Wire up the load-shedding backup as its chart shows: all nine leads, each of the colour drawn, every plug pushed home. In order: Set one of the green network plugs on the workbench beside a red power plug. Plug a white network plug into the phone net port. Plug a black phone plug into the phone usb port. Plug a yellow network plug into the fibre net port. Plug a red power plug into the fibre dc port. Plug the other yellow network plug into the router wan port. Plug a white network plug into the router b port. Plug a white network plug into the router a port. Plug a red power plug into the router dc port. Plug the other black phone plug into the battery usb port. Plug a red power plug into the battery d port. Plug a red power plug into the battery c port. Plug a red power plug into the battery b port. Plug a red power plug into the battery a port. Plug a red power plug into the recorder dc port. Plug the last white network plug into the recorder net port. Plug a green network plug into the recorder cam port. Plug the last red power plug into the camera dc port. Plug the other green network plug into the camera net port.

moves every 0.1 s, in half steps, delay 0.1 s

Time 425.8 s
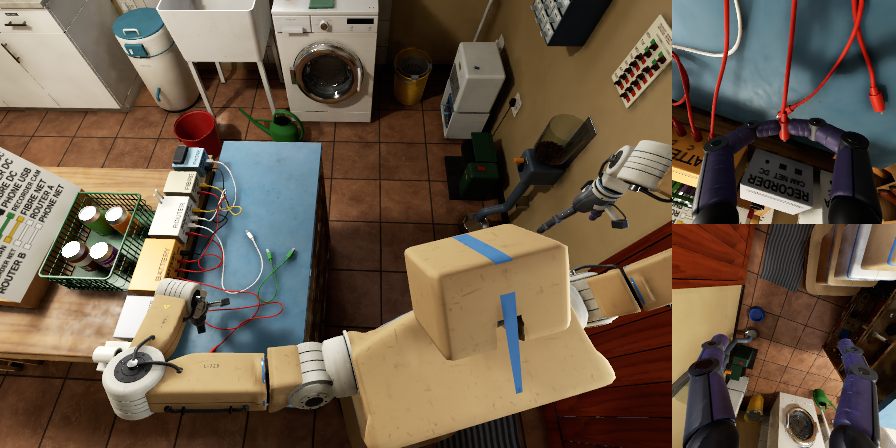C561 R645702358500600500403500476126t500426646i500574647e672625310 L391755320473594519519525405006t500512629i500489630e411659261

L445512574561526500500t500487492i500520486
L441512546551514500500t500487491i500521485
L449512522538506502500
L466508505523502501500
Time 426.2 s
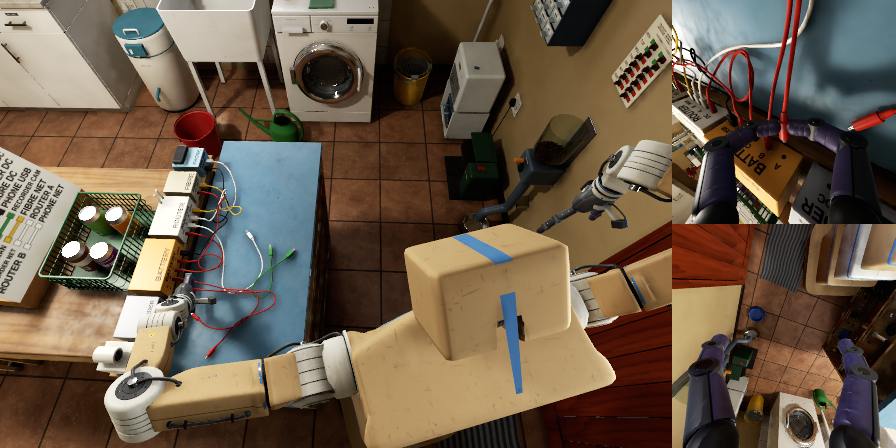C561 R645702358500600500403500476126t500426646i500574647e672624310 L381757337481578559500560420005t500511629i500489629e411667254

L486502498
Lt500488492i500519487
L500496497502498501500t500492495i500514491
Lt500495497i500510495
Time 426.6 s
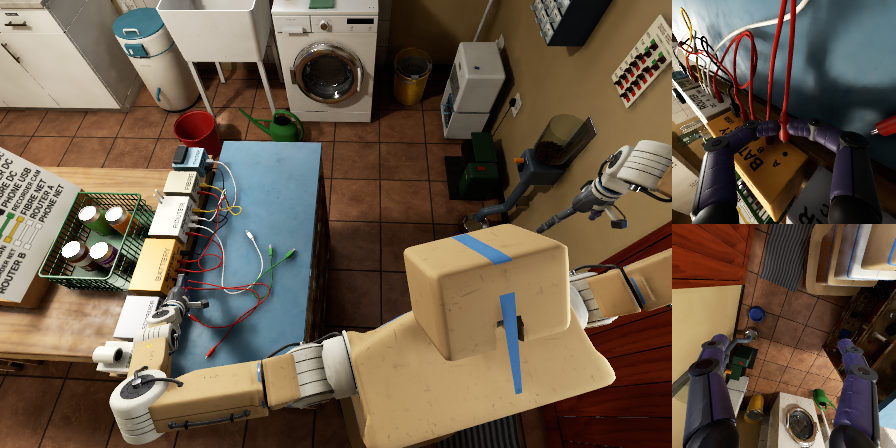C561 R645702358500600500403500476126t500426646i500574647e672624310 L376758338481572567499568426005t500511629i500489629e411670254

hold
hold
Li500510494
hold
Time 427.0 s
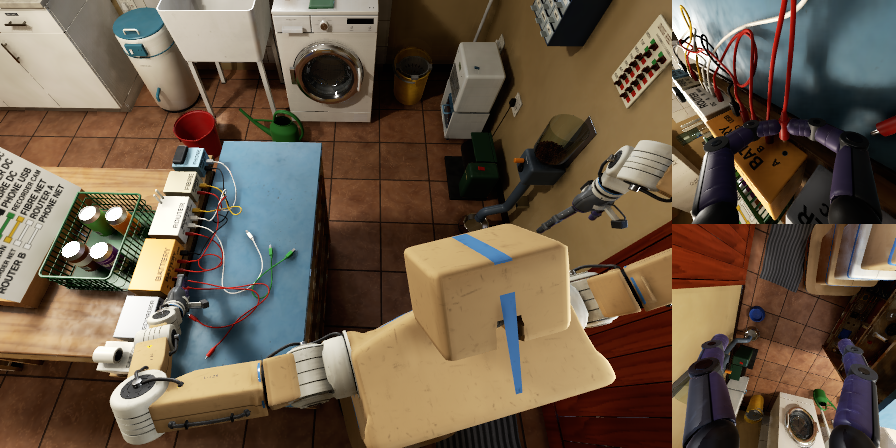C561 R645702358500600500403500476126t500426646i500574647e672624310 L376758338481572567499568427006t500511629i500489630e411670254

L498494496500506494500
L494492495499512489500
L491492495499512489500
L491494495501508493500
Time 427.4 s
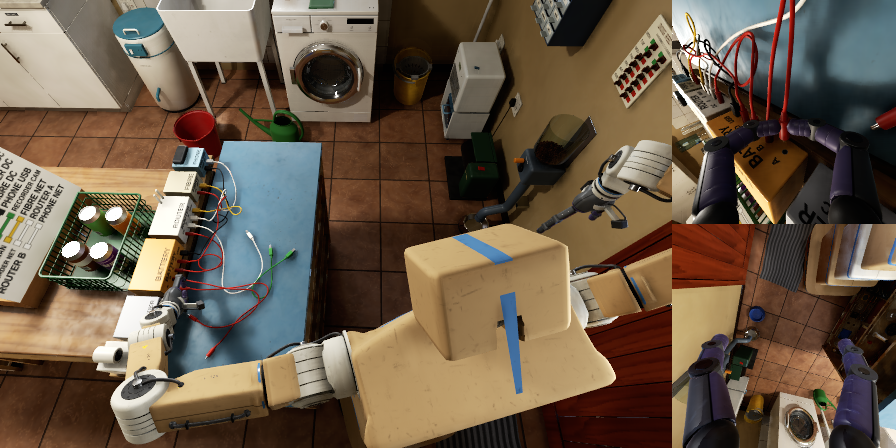C561 R645702358500600500403500476126t500426646i500574647e672624310 L375758338488573568498568427006t500511629i500489630e411671254

L491494498
L491494498500500500500
L493496499
L493496499
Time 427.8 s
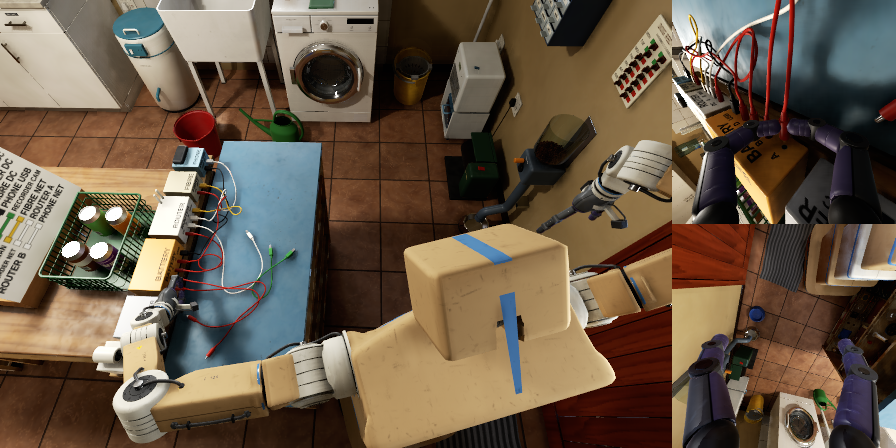C561 R645702358500600500403500476126t500426646i500574647e672624310 L373757337491573568498568427006t500511629i500489630e411673254

L494496498
L494496498
L496498499
L497498500
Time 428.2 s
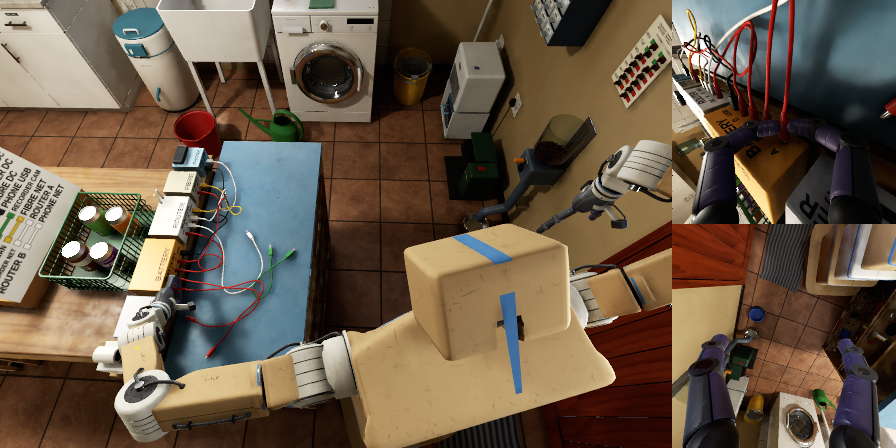C561 R645702358500600500403500476126t500426646i500574647e672624310 L371757337491573568498568427006t500511629i500489630e411675254

L496496499
L495494496
L495494496t500494497i500512493
L494494498t500492496i500514491
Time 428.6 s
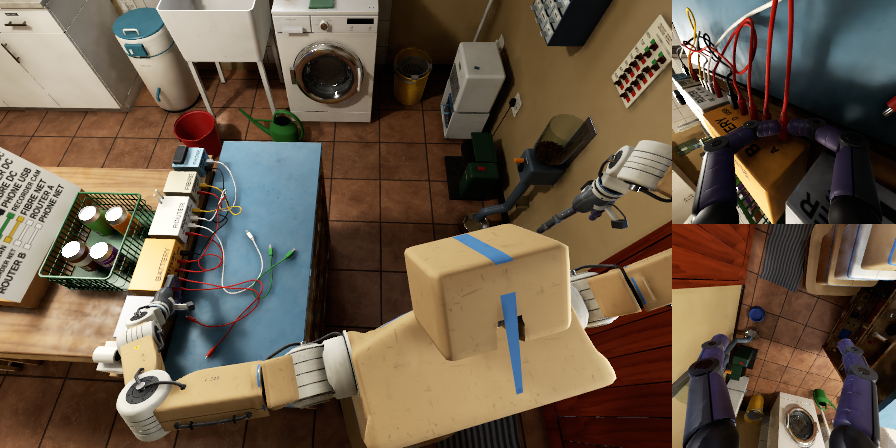C561 R645702358500600500403500476126t500426646i500574647e672624310 L370757337491573568498568427006t500511629i500489630e411676254

L493496499t500491494i500516489
L491498498t500489493i500518487
L491498498t500488492i500520485
L491496498t500487492i500521485
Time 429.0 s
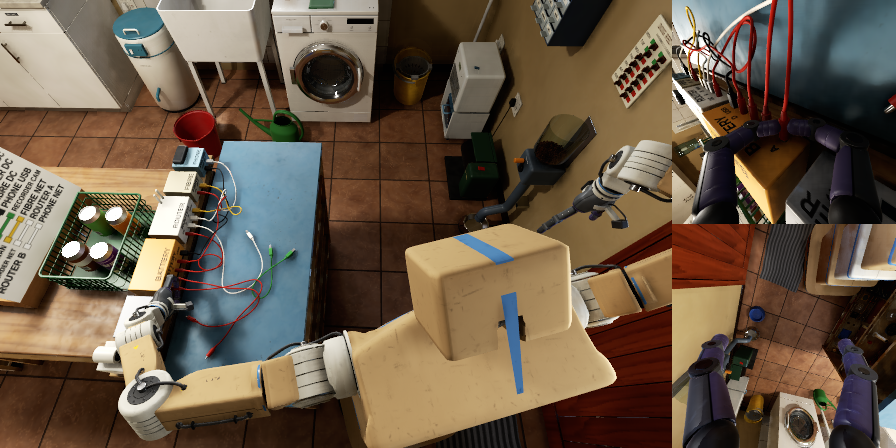C561 R646702358500600500403500476126t500426646i500574647e672624310 L370757338491573568498568427005t500511629i500489630e411677254

L489494498
L487494497t500486491i500522484
L487496497
L489496498
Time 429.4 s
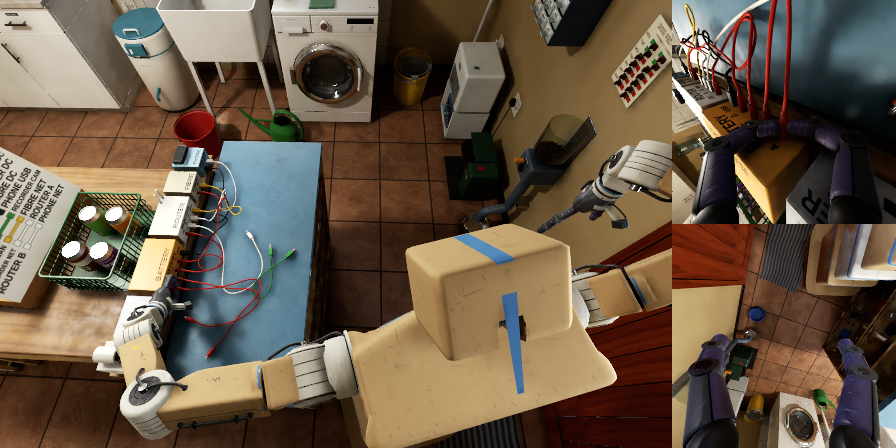C561 R646702358500600500403500476126t500426646i500574647e672624310 L369757338491573568498568427005t500511629i500489630e411678255

L490494496
L490494496
hold
hold
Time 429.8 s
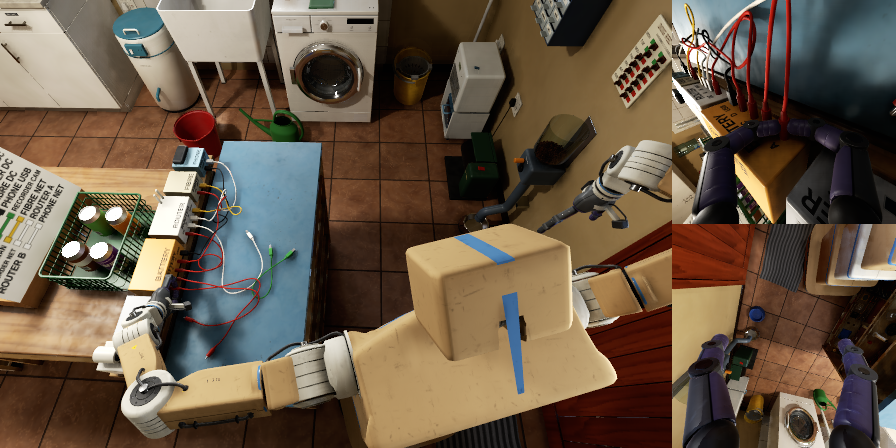C561 R646702358500600500403500476126t500426646i500574647e672624310 L368757338491573568498568427005t500511629i500489630e411679255

hold
L493496496t500491495i500515491
L498494496t500498499i500504498
L500492494t500502500i500499500
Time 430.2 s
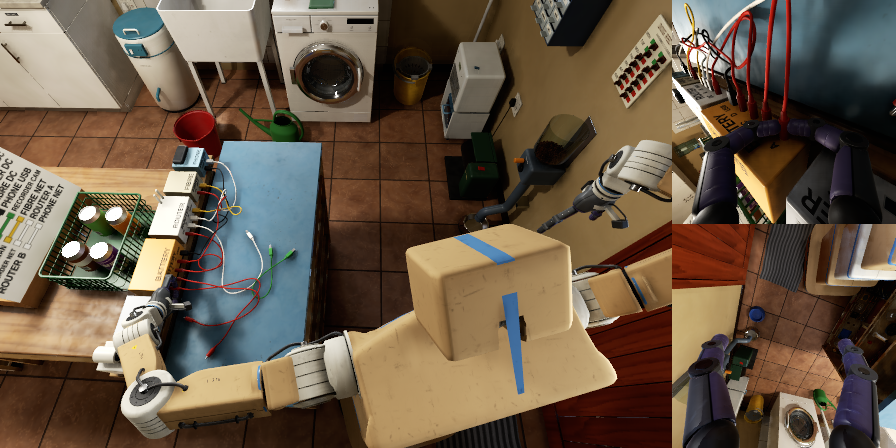C561 R646702358500600500403500476126t500426646i500574647e672624310 L368757338491573568498568427005t500511629i500489630e411679255

L504488490t500504500i500496500
L511476478496500502500t500506500i500494500
L523466467490502502500t500504500i500496500
L540460461471508506500t500504500i500495500
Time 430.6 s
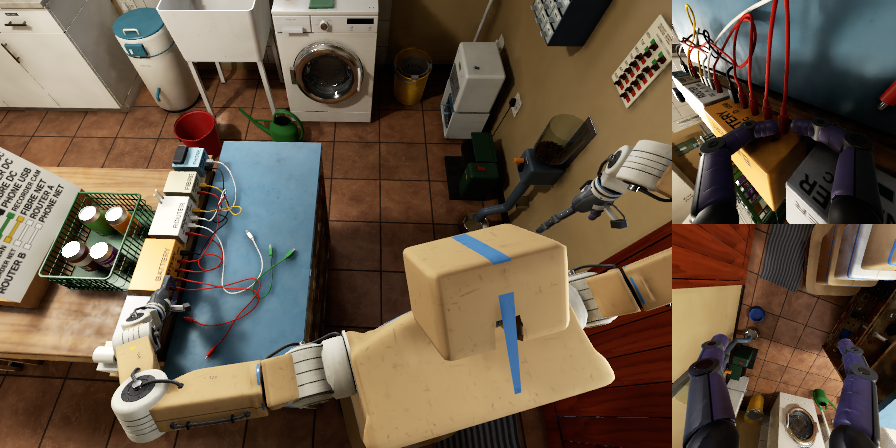C561 R645702358500600500403500476126t500426646i500574647e672624310 L369754335490574566498566425014t500516629i500485630e411672254

L553464458451512510500e512406526
L557472454440516514500i500497501e516410546
L556484451439520518500t500501501e520420562
L546502445442522521500
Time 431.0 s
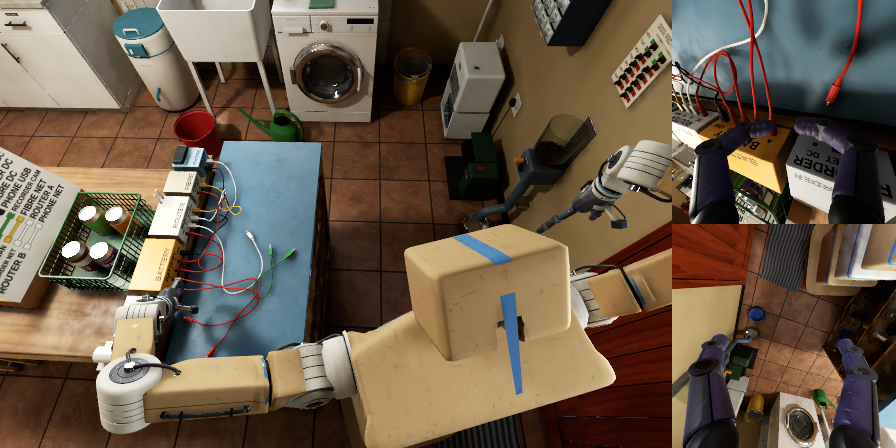C561 R645702358500600500403500476126t500426646i500574647e672624310 L379749325487591538486537408021t500519629i500482630e413653258

L535518442452522522500
L522524450464520517500
L512520462477514511500
L504510480489508506500
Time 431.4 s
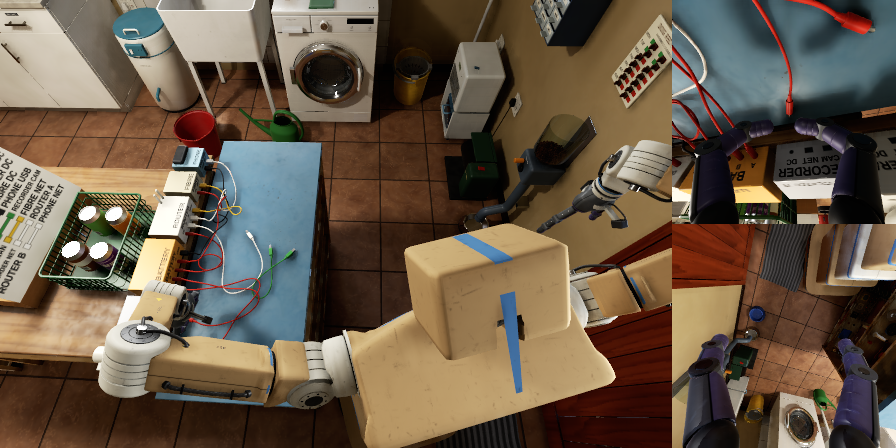C561 R645702358500600500403500476126t500426646i500574647e672625310 L385753314477597511469504405022t500520630i500481631e416644270

L502502491
hold
hold
L493512502
L486530507
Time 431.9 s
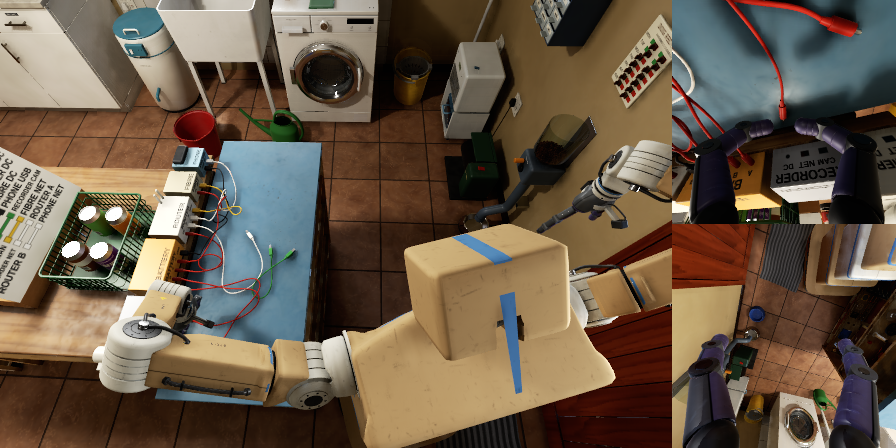C561 R645702358500600500403500476126t500426646i500574647e672625310 L386754312476597509467500406022t500520630i500481631e416644272

L479548508500500497500
L476558509
L482552505
L490536502
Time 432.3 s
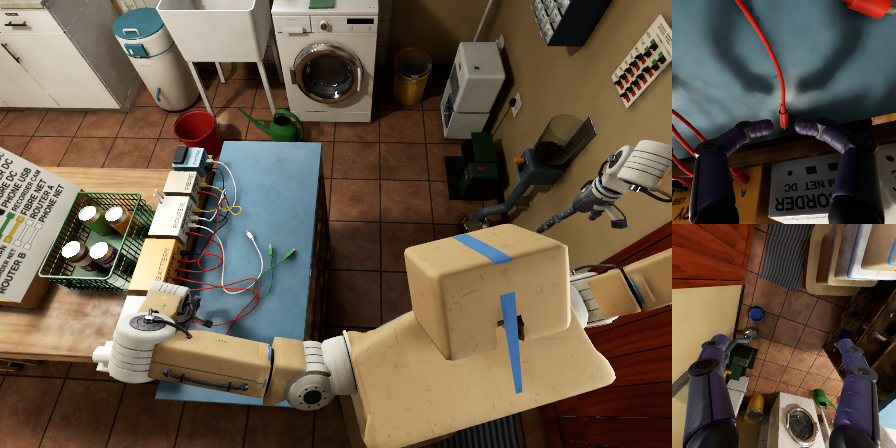C561 R645702358500600500403500476126t500426646i500574647e672625310 L382764314477597508467500406022t500520630i500481631e414653276

L497516500
hold
Lt500495500i500504500
hold
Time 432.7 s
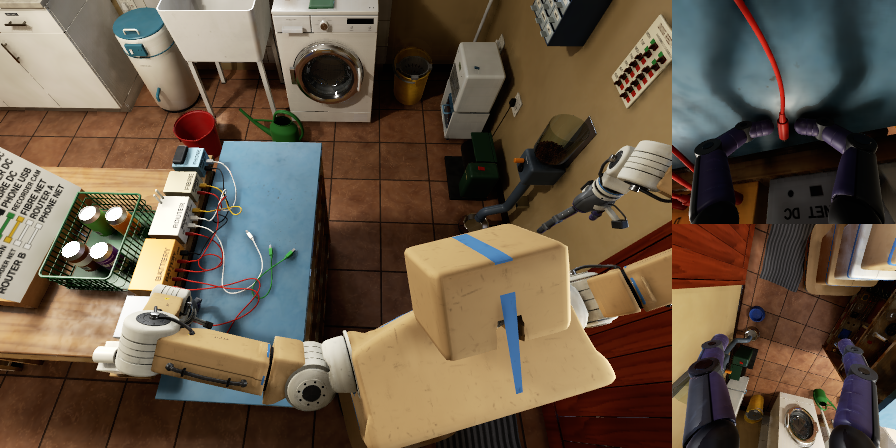C561 R645702358500600500403500476126t500426646i500574647e672625310 L380769315477597508467500406021t500519630i500482630e413657278

Li500504500
Lt500497501i500504501
Li500504501
Lt500498501i500504501
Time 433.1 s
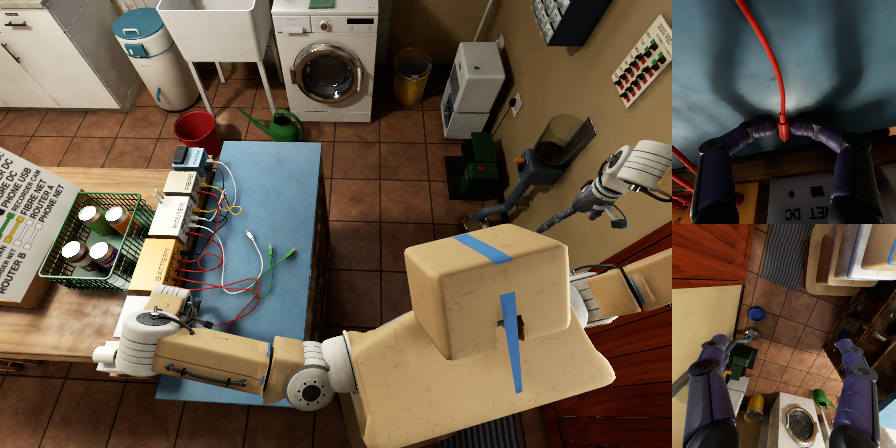C561 R645702358500600500403500476126t500426646i500574647e672625310 L380769315477597509467500406011t500514629i500486630e413657278

L503500497t500501500i500502499
Lt500496497i500508495
Lt500492494i500514491
Lt500491494i500515490
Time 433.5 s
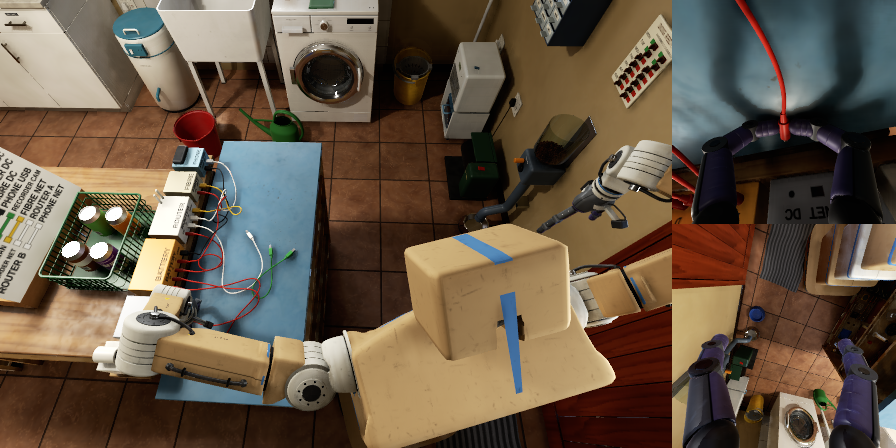C561 R645702358500600500403500476126t500426646i500574647e672625310 L380769315477597509467500406008t500513629i500489629e413657278

Lt500490495i500515492
Lt500493498i500510496
Lt500497500i500505499
Lt500496498i500508497
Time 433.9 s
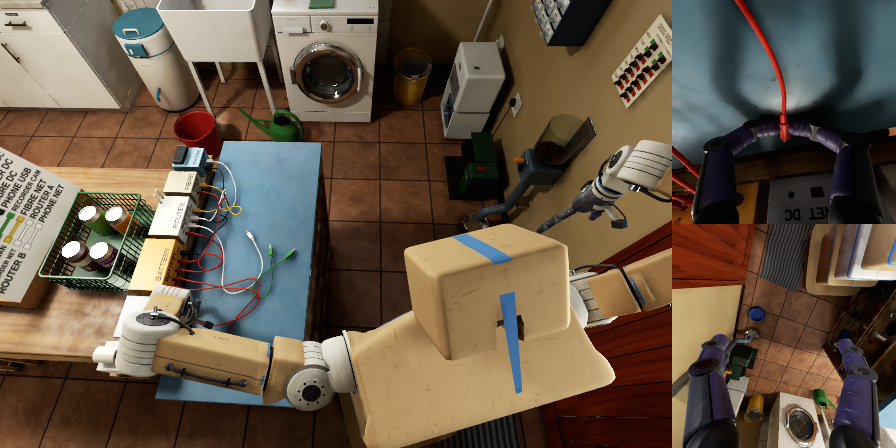C561 R645702358500600500403500476126t500426646i500574647e672625310 L380769315477597509467500406006t500512629i500489629e413657278

Lt500494497i500510495
L501492498500498500500t500490494i500515491
L503480500500496500500t500489493i500518489
L503464503500492500500i500516490e508476507
L502452504498488499500t500494496i500511494
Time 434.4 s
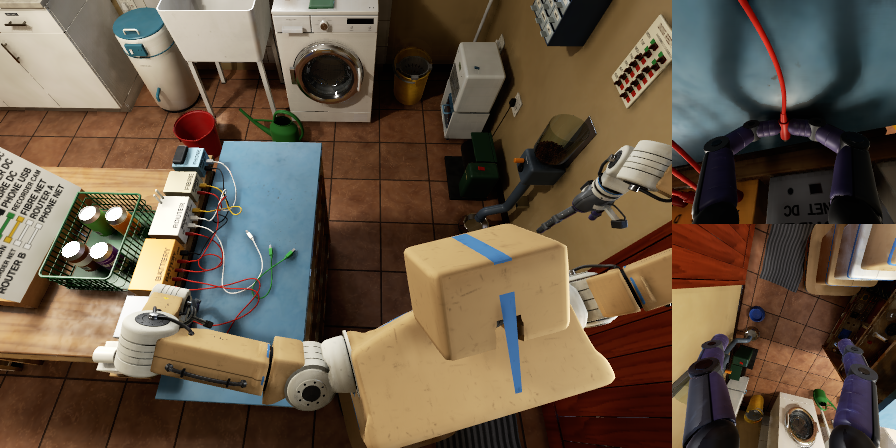C561 R645702358500600500403500476126t500426646i500574647e672625310 L380768315477597508468500405006t500512629i500490629e413656278

L496454507498482499500t500495497i500508496
L487466512498474499500
L478482513498474499500
L481492510498478499500
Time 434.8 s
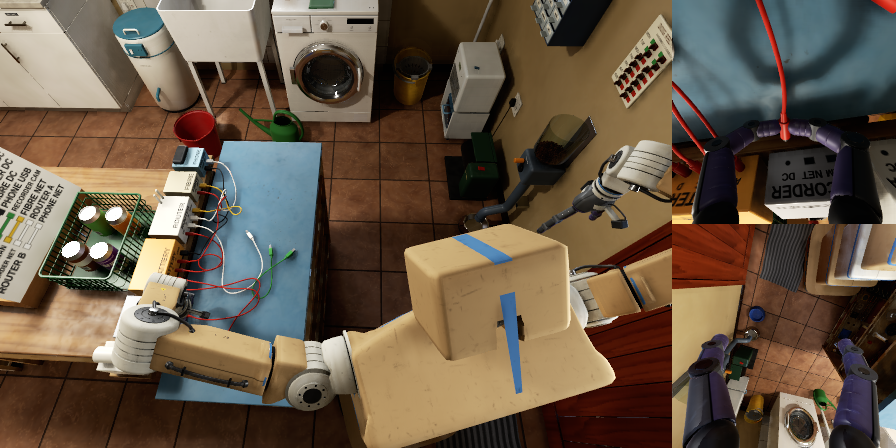C561 R645702358500600500403500476126t500426646i500574647e672625310 L379759317477597505481500402006t500512629i500489630e415651280

L486496507498486499500
L494498500500494500500
hold
L503496497
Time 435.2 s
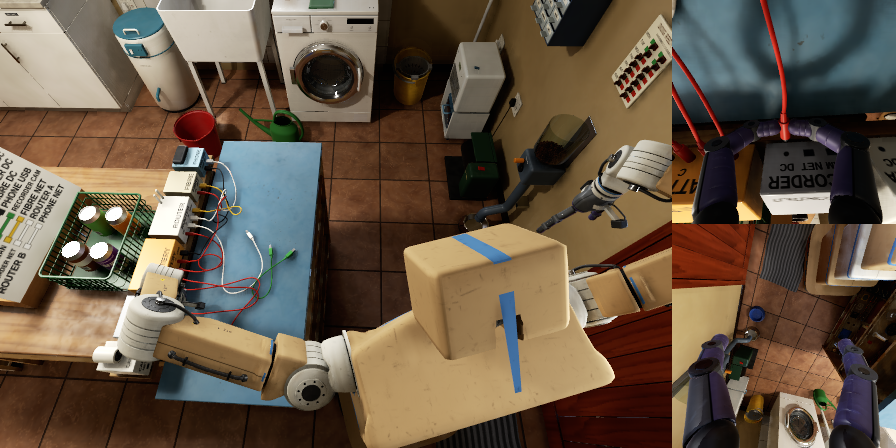C561 R645702358500600500403500476126t500426646i500574647e672625310 L375759318478597501492499400006t500512629i500489630e415652284

hold
hold
hold
L497494500
L494492500
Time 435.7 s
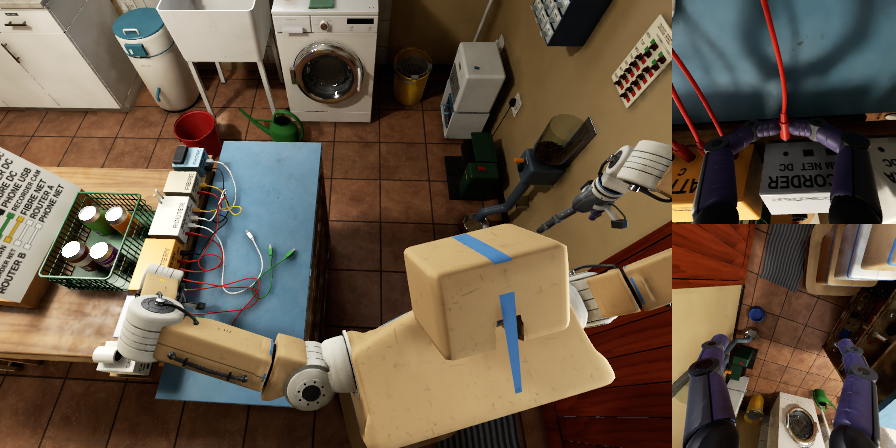C561 R645702358500600500403500476126t500426646i500574647e672625310 L375759318477597501492499400006t500512629i500489630e415652284

L493492502
L492492501502500501500
L490494499
L491496498
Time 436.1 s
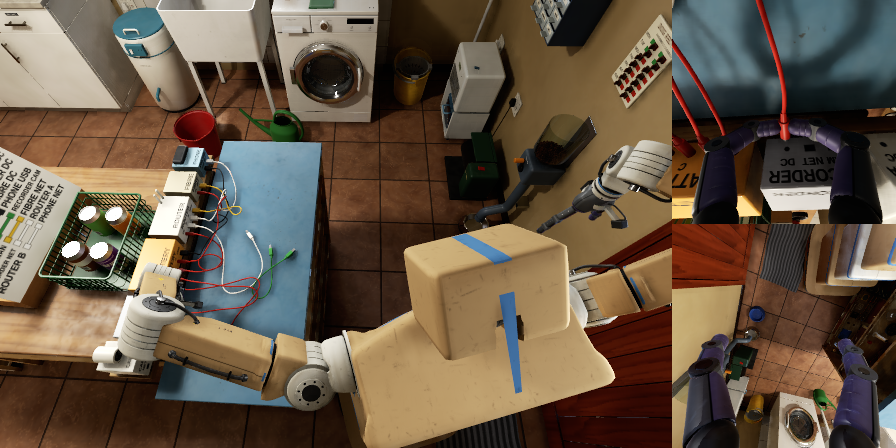C561 R645702358500600500403500476126t500426646i500574647e672625310 L374758319477597502492500400006t500512629i500489630e415652284

L491498498
L490496499
L493496499
L494496498
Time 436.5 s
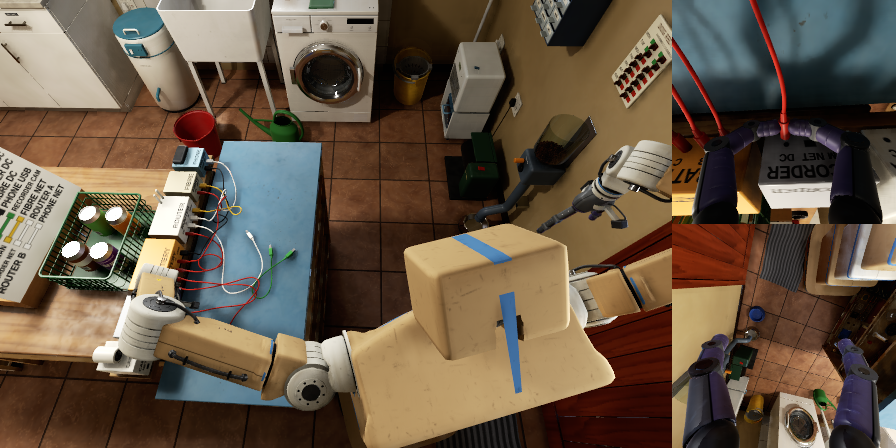C561 R645702358500600500403500476126t500426646i500574647e672625310 L371758319477597502492500400006t500512629i500489630e415653284

L494496498
L496496499
L496496499
L496496499
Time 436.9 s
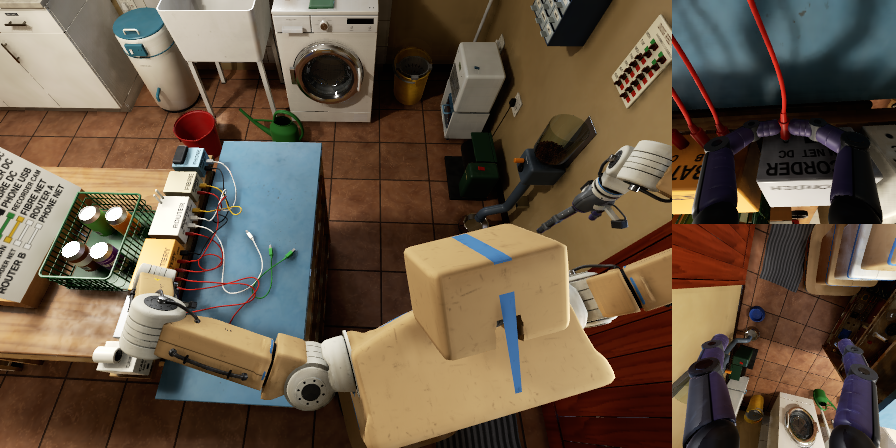C561 R645702358500600500403500476126t500426646i500574647e672625310 L370758319477597502492500400006t500512629i500489630e415654285

L496496499t500493497i500510495
L496494499
L494496498t500492496i500512494
L493498499t500491495i500514492
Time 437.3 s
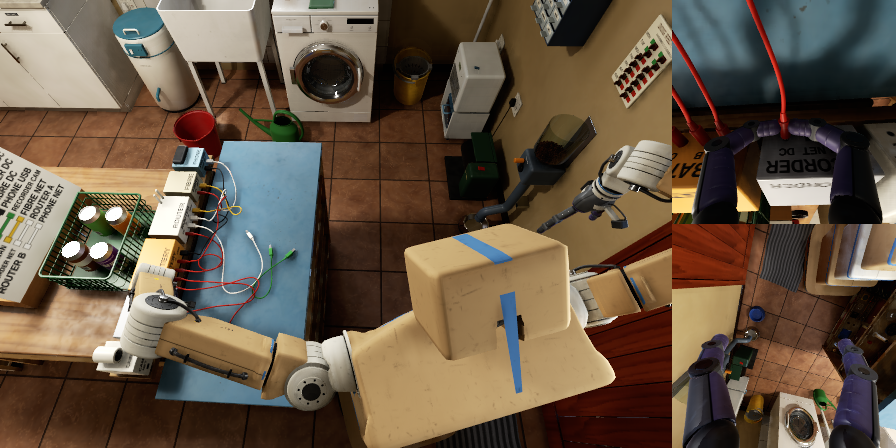C561 R645702358500600500403500476126t500426646i500574647e672625310 L369758319477597502492500400006t500512629i500489630e415654285

L493500499t500489494i500517490
L493498499t500488492i500519488
L490494499t500487491i500520486
L490496499t500486490i500521485
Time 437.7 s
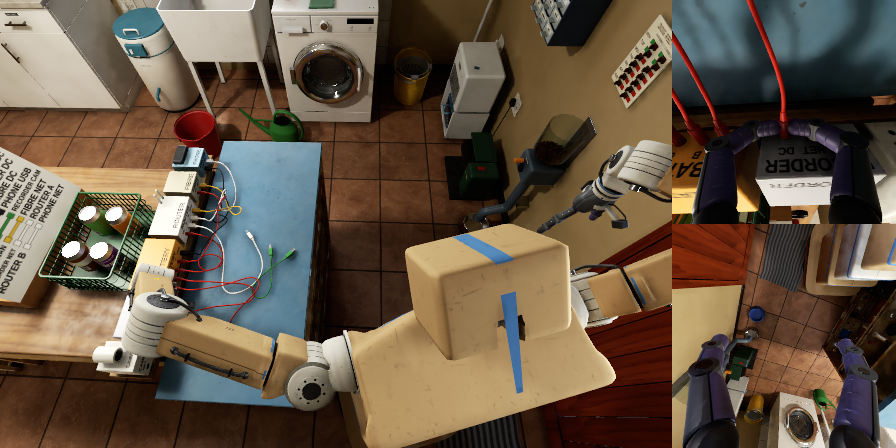C561 R646702358500600500403500476126t500426646i500574647e672625310 L368758319477597502492500400005t500512629i500490630e415655286

L487498499t500486491
L487496499
L487496499
L490496499
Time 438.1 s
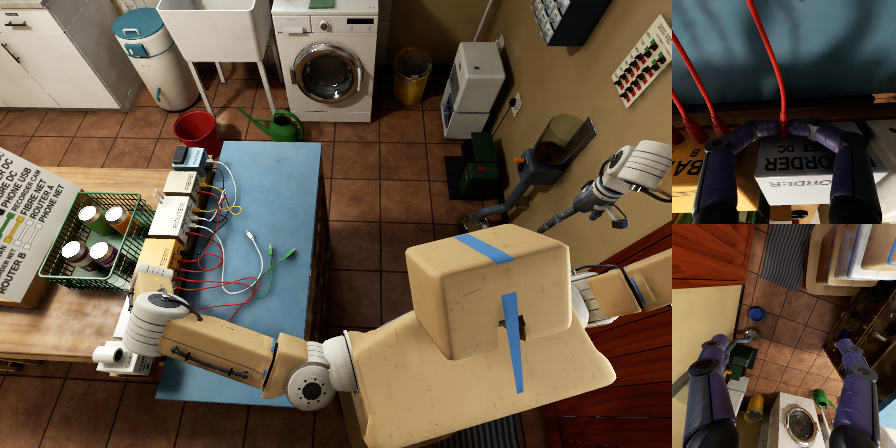C561 R646702358500600500403500476126t500426646i500574647e672625310 L367758319477597502492500400005t500511629i500489630e415655286

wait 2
Lt500487491i500521486
L496496499t500493496i500511494
L498494499t500501500i500501500
L501492498t500502500i500498500
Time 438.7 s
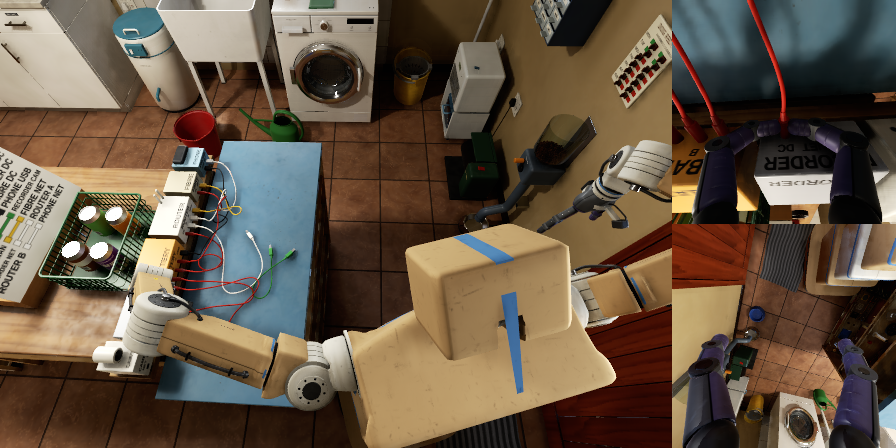C561 R646702358500600500403500476126t500426646i500574647e672625310 L367758319477597502492500400005t500512629i500490630e415655286

L504486498t500504500i500496500
L514470496t500506500i500493500
L528454495t500505500i500495500
L546444496i500495500
